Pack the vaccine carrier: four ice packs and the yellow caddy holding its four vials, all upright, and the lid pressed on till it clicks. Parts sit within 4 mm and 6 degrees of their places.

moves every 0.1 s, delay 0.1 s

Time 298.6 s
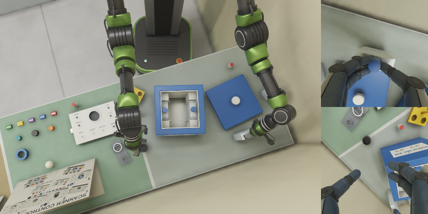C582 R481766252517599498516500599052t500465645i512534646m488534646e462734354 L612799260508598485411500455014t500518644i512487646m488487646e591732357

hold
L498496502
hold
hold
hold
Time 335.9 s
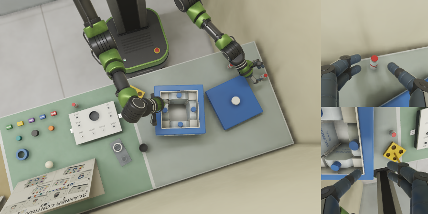C582 R490775293499597525401502488049t500466646i512532647m488533646e440748352 L634817341584554498497500400050t500534645i512467647m488467647e533784428

R437552482501507499500
R455566485499507501500
R472573488497507501500
R489571491496506502500
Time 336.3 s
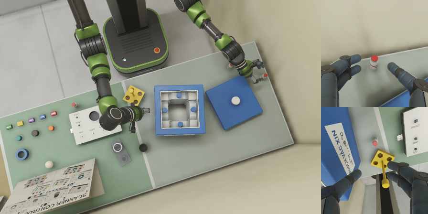C582 R472792287502596526400504496049t500466646i512532647m488533646e428755352 L634817341584554498497500400050t500534645i512467647m488467647e533784428

R500564494495505503500
R507551496496504503500
R509538498496503502500
R506523500
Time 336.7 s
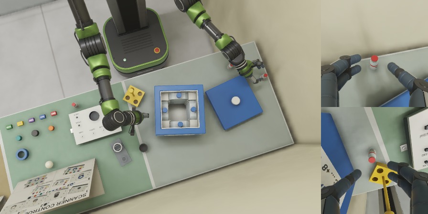C582 R471812284501597523400501501049t500466646i512533647m488533646e427759355 L634817341584554498497500400050t500534645i512467647m488467647e533784428

R503512501
hold
hold
hold
